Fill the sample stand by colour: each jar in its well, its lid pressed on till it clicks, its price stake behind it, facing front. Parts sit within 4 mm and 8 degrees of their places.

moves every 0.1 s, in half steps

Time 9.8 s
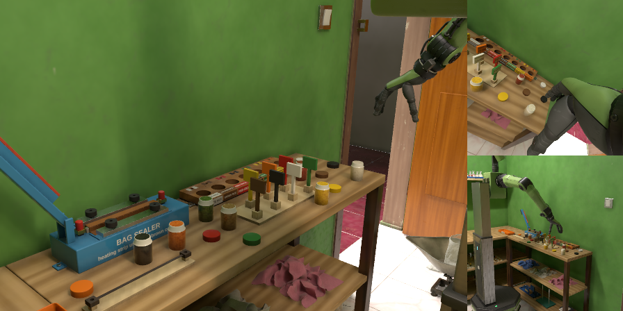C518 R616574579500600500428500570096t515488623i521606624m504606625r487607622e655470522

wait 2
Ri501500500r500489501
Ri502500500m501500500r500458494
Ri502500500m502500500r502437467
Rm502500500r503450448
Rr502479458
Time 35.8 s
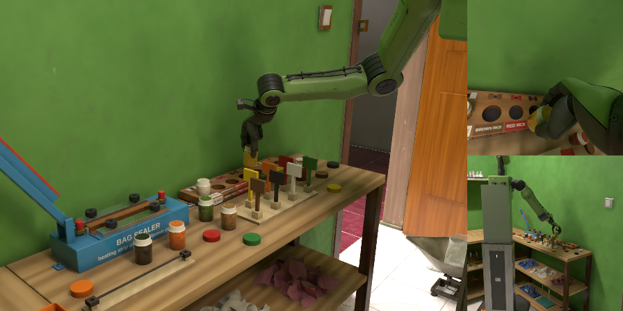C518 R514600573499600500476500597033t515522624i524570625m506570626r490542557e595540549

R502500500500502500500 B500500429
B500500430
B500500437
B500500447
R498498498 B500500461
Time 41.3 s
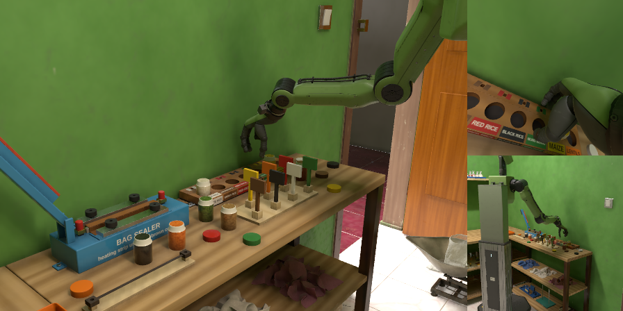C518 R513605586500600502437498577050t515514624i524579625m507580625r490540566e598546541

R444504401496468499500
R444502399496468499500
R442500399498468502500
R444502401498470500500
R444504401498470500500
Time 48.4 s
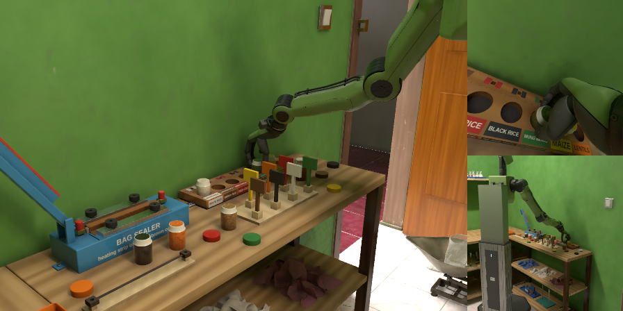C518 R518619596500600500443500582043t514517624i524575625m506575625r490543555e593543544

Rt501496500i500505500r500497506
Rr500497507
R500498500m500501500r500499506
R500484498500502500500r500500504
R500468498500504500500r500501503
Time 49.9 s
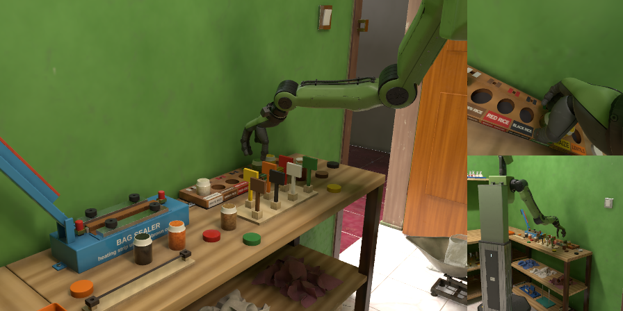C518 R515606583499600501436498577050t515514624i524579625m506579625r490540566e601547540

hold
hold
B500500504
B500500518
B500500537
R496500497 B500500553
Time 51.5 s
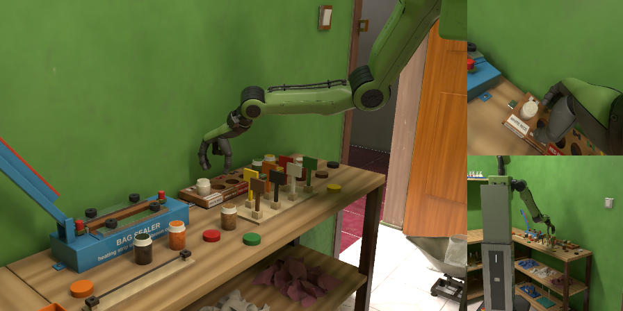C518 R486606551499600501418498558050t515514624i524579625m506579625r490540566e581547532

R503502480500494500500
R509504457500486500500
R518506430500478498500
R522506410500474498500
R524506399498470498500
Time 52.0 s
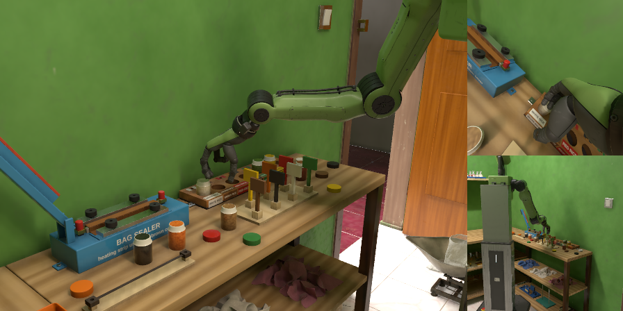C518 R489607538499600501411499546050t515514624i524579625m506579625r490540566e585550527

R522508394498468500500
R522508398498468500500
R523508402498470500500
R520506422498476498500
R514504444498484500500
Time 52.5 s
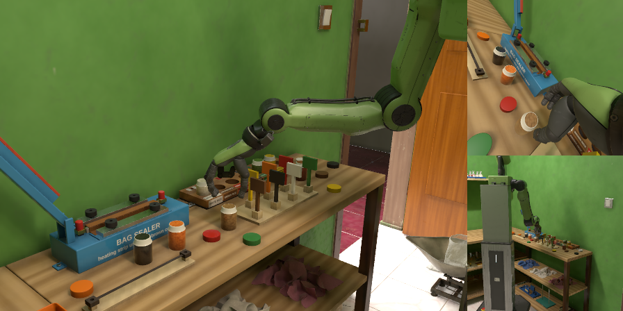C518 R495609514500600500402500521050t515514624i524579625m506579625r490540566e593555514

R505502470500492500500
hold
hold
hold
R500518498500500500500
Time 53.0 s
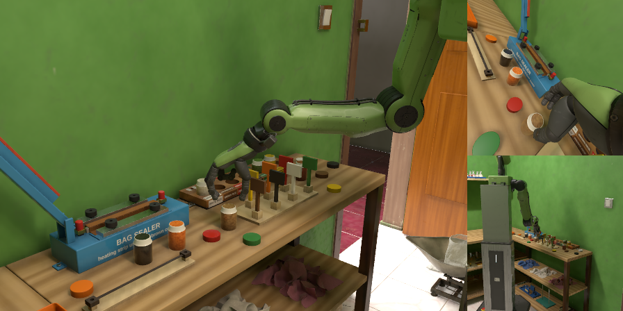C518 R496610510500600500401500517050t515514624i524579625m506579625r490540566e593556512

R500536498
R502544498500498500500
R500540500t500504500i500496500m500496500
R500532500t500505500i500495500m500495500
R500522500t500505500i500495500m500495500
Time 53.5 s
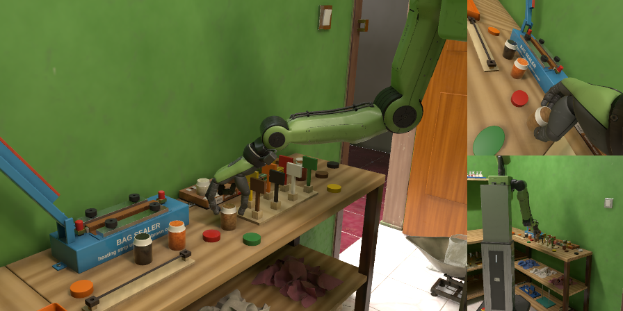C518 R496620510500600500401500516042t515518624i524575625m506575625r490540566e592556511

R500512500500500500500t500504500i500495500m500495500
Rt500504500i500495500m500495500
Rt500504500i500495500m500495500
Rt500499500i500495500m501500500
Rt500506499i500498500m500497499
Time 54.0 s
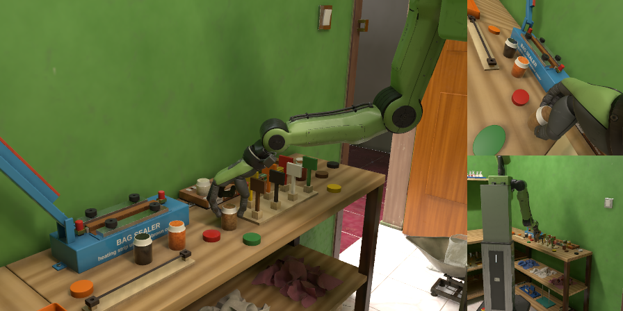C518 R496620510500600500401500516036t515519625i524569626m506571626r490540566e592556510

Rt501514497i499496499m500494498r500500497
R500498502
R498486512500504500500r500500497
R495472528500510500500t501513498i499493499m500493498r500500497
R492462557500520502500m500492498
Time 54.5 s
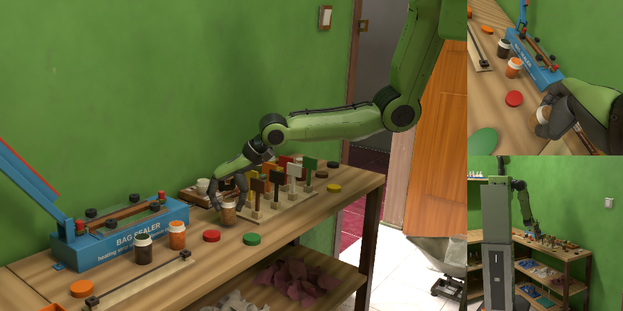C518 R496618512500600500402500519034t515522624i524570626m506571625r490540562e592555512

R487458585500528502500t501514497i499492498r500500497
R485462601500534500500t501517496m500491497r500501497
R484468605500534500500t501519496i499492498
R487478607503534496500r500501497
R489484608503534496500t501518496r500501498
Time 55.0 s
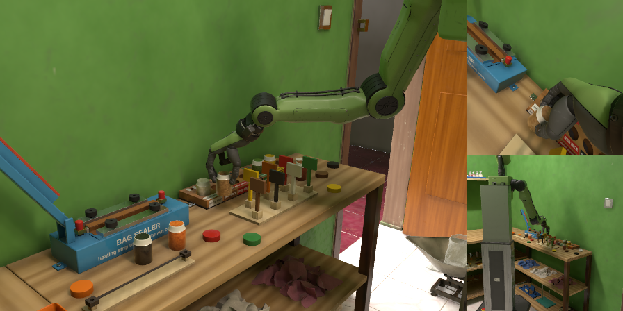C518 R492609540501600500413500549033t515522624i524570625m507570625r490542557e588551527

R489496608503534496500
R488508603502530498500
R484514580500522502500r500501499
R483514554499516504500
R489506527
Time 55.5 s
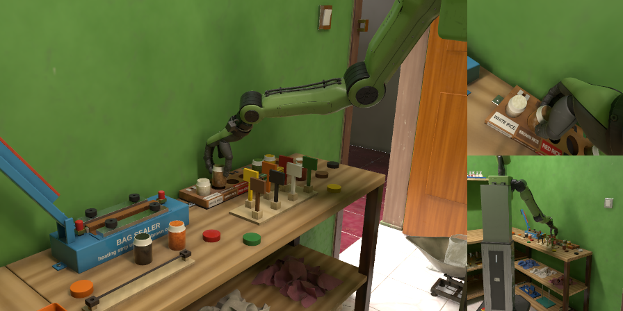C518 R488612561500600500426500567033t515522624i524570625m507570625r490543556e578545534

R496498510
R502498502
hold
hold
R500504500
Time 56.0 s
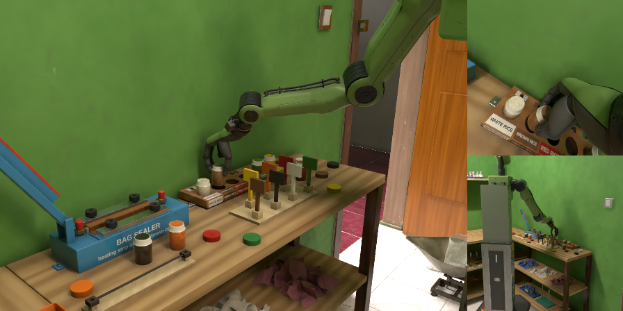C518 R488612561500600500425500567033t515522624i524570625m507570625r490543556e578545534

R500508502
R500510502
R500510500500498500500
R498510498
R500510500500498500500
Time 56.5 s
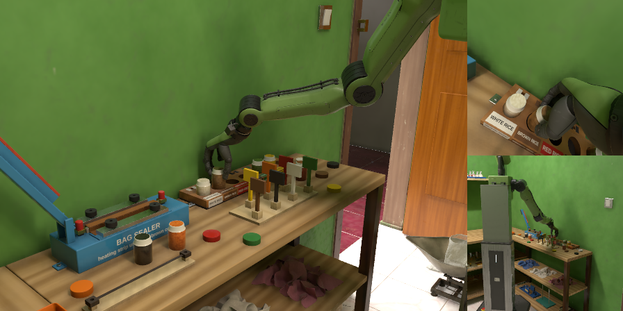C518 R488615562500600500425500566033t515522624i524570625m507570625r490543556e577545534

R500510500
R500510498500498500500
R500510498500498500500
R500510500500498500500
R500512500500498500500
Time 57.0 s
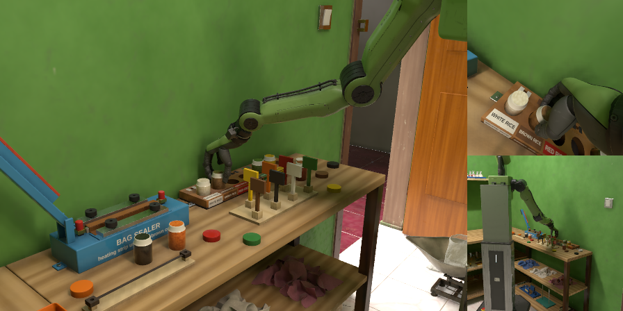C518 R488617562500600500424500565033t515522624i524570625m507570625r490543556e576545533

R500512500500498500500t500514497i499494498m500493498
R500508500t500505499i500498499m500498499
Rt500499500i500501500m500501500
Rt500498500i500502500m500502500
Rt500497500i500503500m500503500
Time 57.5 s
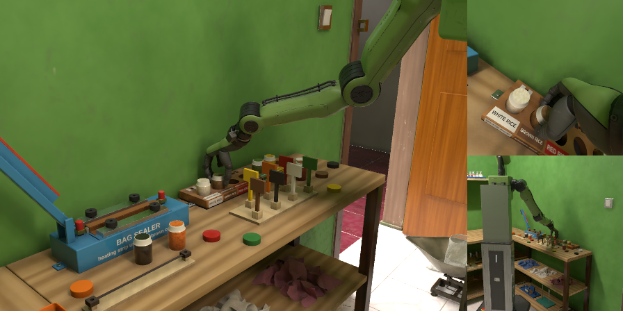C518 R488619562500600500423500564037t515520625i524571625m507572626r490543556e575545532

Rt500496500i500504500m500504500
Rt500494500i500507500m500507500r500498504
Rt500496500r500499505
Rr500499505
R500498500r500499506
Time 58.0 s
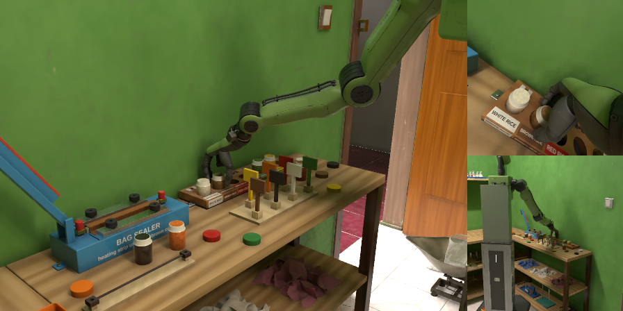C518 R488619562500600500423500564050t515514624i524579625m507579626r490541561e575545533

R500482498500502500500r500499505
R500464498500504500500
R496454489r500500502
R490450476502498498500
R480448450502486498500
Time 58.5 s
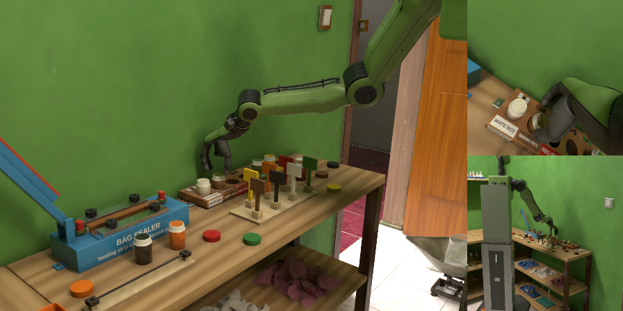C518 R487610560500600501424500565051t515514624i524579625m507580626r490540566e577545534

R471450424505474497500
R466456405503470496500
R463460398500470498500
R464468394498470498500
R464472394498470498500
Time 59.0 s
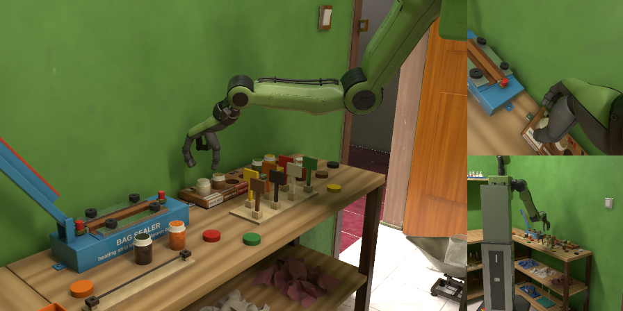C518 R477598534502600502409501541051t515514624i524579625m507580626r490541566e574548524

R462474394498470500500
R462476394498470500500
R460478394498470500500
R457480395498470500500
R458482393498470500500
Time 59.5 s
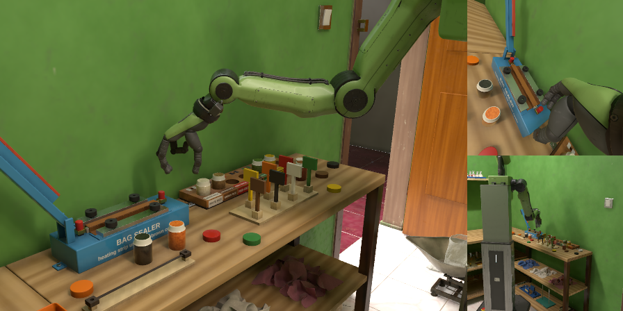C518 R467592506502600501401502514051t515514624i524579625m507580626r490541566e564547508

R460482394498470502500
R457484395498472502500
R457484397498472502500
R457486397500472502500
R458488401500474502500
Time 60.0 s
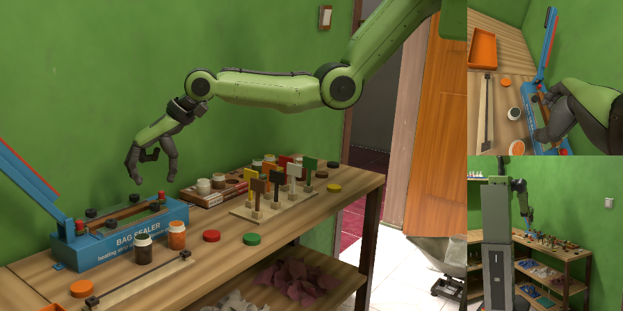C518 R455588479501600500401501487051t515514624i524579625m507580626r490541566e552540493

R467490419500480502500
R479490444500486502500
R491494470
hold
hold
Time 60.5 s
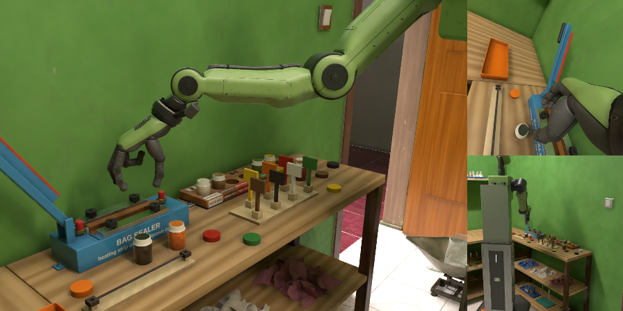C518 R451586469500600500402500479051t515514624i524579625m507580626r490541566e546533487

R500500500500500500500
hold
R500502498
R500510500e502510500
R500524500e502526500
R500540500e502540500
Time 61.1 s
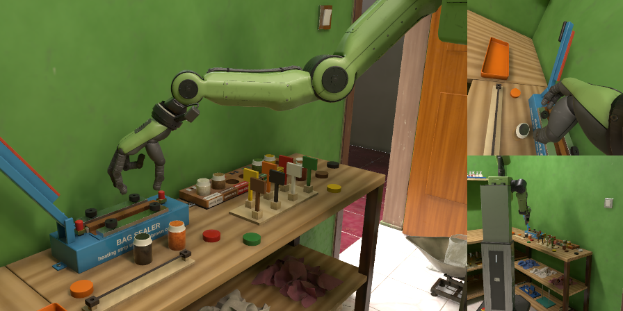C518 R451589469500600500402500478051t515514624i524579625m507580626r490541566e546536487

R500552500e500546500
R500554500e500546500
R500550500e500544500
R500542500e500544500
R500540500e502546500
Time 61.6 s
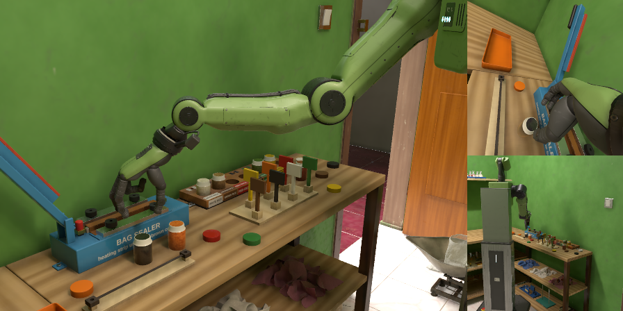C518 R451602469500600500402500479051t515514624i524579625m507580626r490541566e546548487

R500532500e502546500
R500518500e502528500
hold
hold
hold
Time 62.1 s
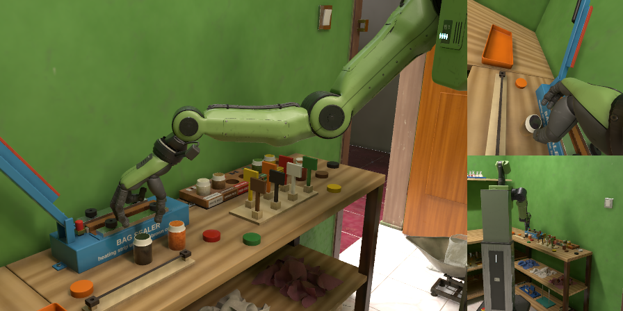C518 R451606469500600500402500479051t515514624i524579625m507580626r490541566e546554487

hold
R500516500
R500532500
R500544500
R500546500500500502500
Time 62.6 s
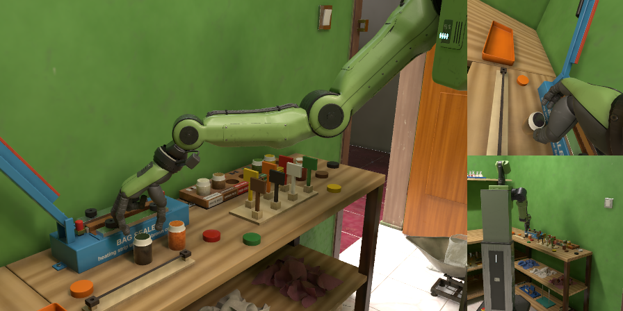C518 R451611469500600500402501479051t515514624i524579625m507580626r490541566e545553487

R500542500
R500534500500502500500t500504500i500496500m500495500
R500524500t500505500i500495500m500494500
R500516500t500505500i500495500m500494500
R500508500t500505500i500495500m500494500
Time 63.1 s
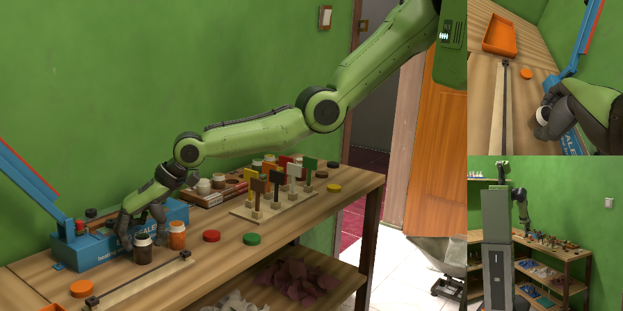C518 R451620469500600500402500479043t515517624i524575625m507575626r490541566e543551487

Rt500504500i500495500m500494500
Rt500504500i500495500m500494500
Rt500499500i500495500m500500499
Rt500502499i499500500m500498499
Rt500509498i499498499m499495498r500500499
